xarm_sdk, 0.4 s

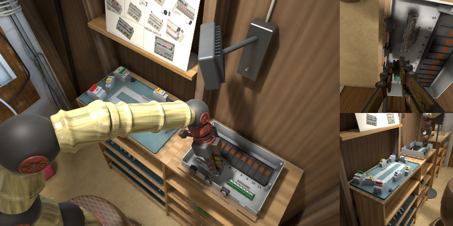R 461 -308 116, 3 -36 -93, 99 10 0, 13. Base. Camera 65 -386 919, 51 35 -79, 55 -84 -1
arm.set_servo_cartesian([460.7, -307.9, 116.4, -179.7, 21.0, 96.1])
arm.set_gripper_position(83)
base.move(0.0, 0.0, 0.0)

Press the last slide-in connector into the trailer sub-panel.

arm.set_servo_cartesian([436.2, -396.5, 108.7, -179.7, 23.1, 88.7])
arm.set_gripper_position(1)
base.move(0.0, 0.1, 0.0)
